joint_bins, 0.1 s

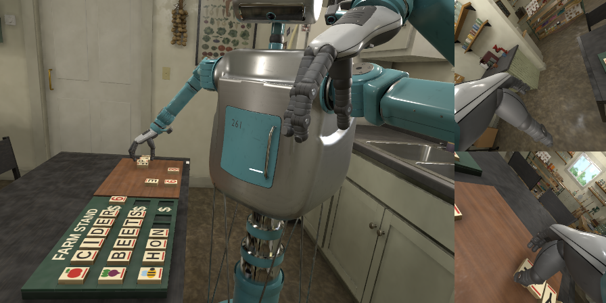R joints 88 128 -136 87 -3 17 84, 90 -667 814, 0 1 -100, 93 -37 0, 60, tips 15 9 125, 21 84 125, 4 84 126. L joints 67 73 -17 131 83 -106 46, 387 339 1183, 0 0 -100, -100 0 0, 96, tips 15 12 123, 21 -106 124, 4 -106 125. Torso joints 320. Base. Camera 709 509 1234, -68 -69 -27, -73 68 9

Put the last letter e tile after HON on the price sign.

133 127 124 122 131 127 131 160 128 128 128 128 128 128 128 128 128 128 128 128 128 128 128 128 255 128 128 128 128 128 128 128 128 128 128 128 128 128
